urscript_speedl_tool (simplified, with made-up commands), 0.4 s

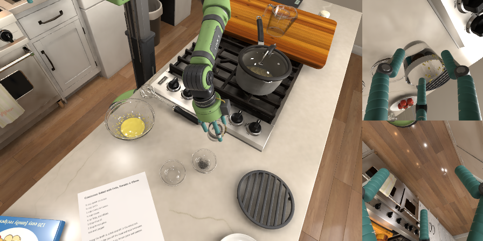R -465 318 642, 0 100 0, 83 0 -55, 102. L 148 578 357, 38 92 -12, 70 -20 68, 63. Camera 1589, 4 83 56, 100 -5 0

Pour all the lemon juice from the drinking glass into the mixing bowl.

right: speedl(in_tool([0.000, 0.000, 0.000, 0.00, 0.00, 0.00]), a=5)
right: rq_move(0)
left: speedl(in_tool([0.022, -0.008, 0.088, -0.01, -0.02, 0.02]), a=5)
left: rq_move(148)
